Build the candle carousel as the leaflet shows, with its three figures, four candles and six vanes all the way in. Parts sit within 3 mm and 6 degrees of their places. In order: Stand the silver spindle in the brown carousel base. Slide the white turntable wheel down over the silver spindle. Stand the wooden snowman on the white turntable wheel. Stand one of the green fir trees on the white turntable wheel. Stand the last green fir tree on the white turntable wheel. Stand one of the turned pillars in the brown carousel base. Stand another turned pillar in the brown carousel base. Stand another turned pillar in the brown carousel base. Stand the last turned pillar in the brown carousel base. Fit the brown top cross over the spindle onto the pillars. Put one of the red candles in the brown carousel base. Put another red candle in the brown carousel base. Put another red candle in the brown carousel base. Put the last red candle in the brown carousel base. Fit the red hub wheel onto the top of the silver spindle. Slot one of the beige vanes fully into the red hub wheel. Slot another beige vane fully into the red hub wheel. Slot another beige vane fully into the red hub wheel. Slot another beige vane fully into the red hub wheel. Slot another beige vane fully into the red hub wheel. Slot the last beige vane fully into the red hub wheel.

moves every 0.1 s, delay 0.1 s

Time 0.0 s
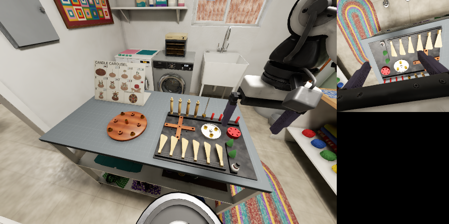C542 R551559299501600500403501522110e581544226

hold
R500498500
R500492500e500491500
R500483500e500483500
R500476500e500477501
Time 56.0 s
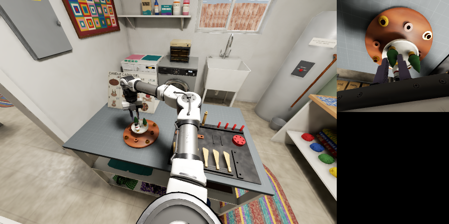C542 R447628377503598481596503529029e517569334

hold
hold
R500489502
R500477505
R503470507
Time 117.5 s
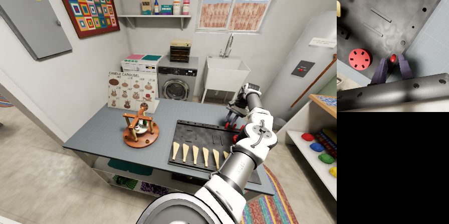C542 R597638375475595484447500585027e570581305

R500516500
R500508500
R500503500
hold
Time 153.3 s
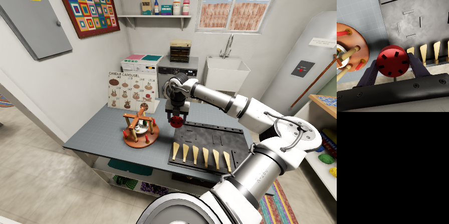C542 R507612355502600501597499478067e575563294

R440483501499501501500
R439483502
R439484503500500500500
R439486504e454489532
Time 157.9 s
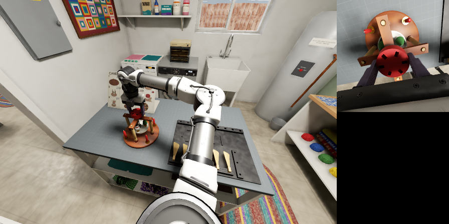C542 R453611371501600500597499477067e532559328

hold
hold
hold
hold
hold
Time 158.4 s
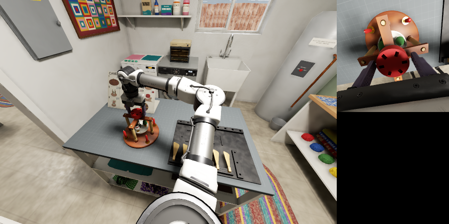C542 R453611371501600500597499477082e532559328

hold
R500488500
R501477499
R505473497
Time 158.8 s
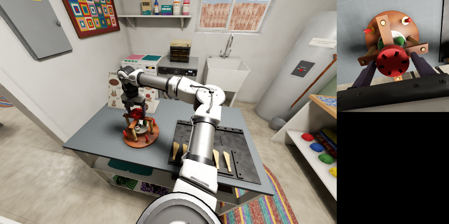C542 R453610371501600500597499477082e532558328

R513476494500500500497
R526482489
R538489484500500500489
R548499480e546504477
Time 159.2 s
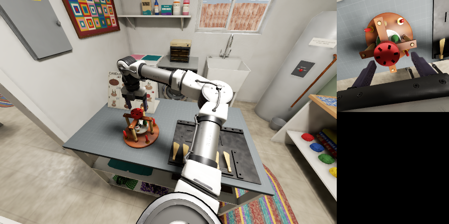C542 R459600369501600500597499477081e536553324

R553506477499500500492
R555513476
R555516476499499500492
R554518476
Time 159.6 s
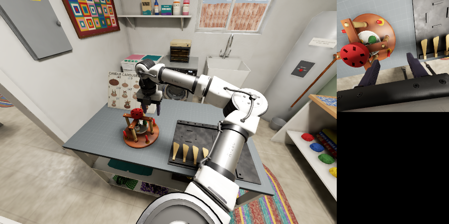C542 R480602360501600500597499477063e556555313

R554518476499500500492
R553519476
R553520476499500500493e535518455
R553520477e533521452
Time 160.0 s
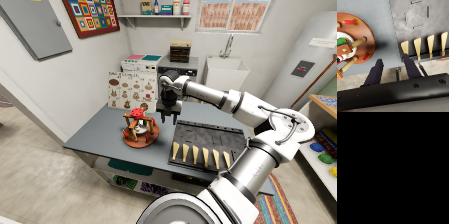C542 R502609349500600500597499478047e574561296

R553520477499500500492
R553520477499500500500
R553520476499500500494
R553520476
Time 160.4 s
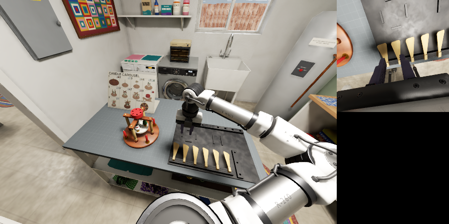C542 R524618340500600499597500478032e586569275

R553520477
R553520477
R553520477499500500500e504517452
R552521477
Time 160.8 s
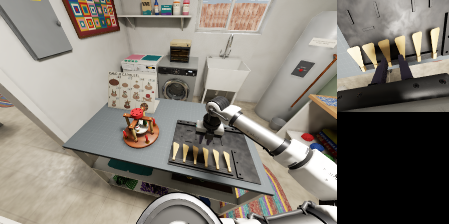C542 R547626329500600498597500478026e591575252

R551523477
R547524479
R540523481
R529519486
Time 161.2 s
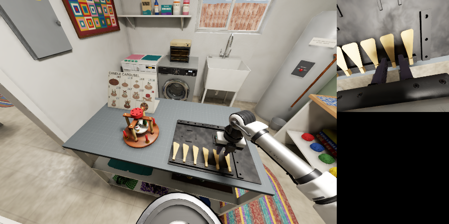C542 R567635320499600497597500478026e591581234

R518514491
R509508496
R503503499
hold
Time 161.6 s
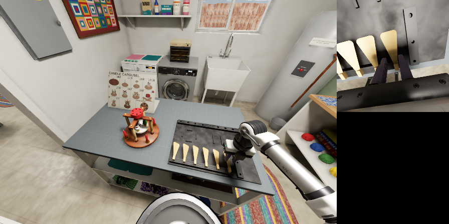C542 R576641315499600497598500478026e589584228

hold
R498503493
R497507486
R496510481
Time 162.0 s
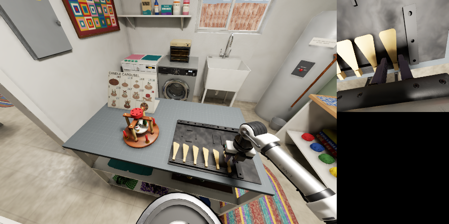C542 R576642313499600497597500478026e589584227

R496512482
R497513488
R499512495
R500507499
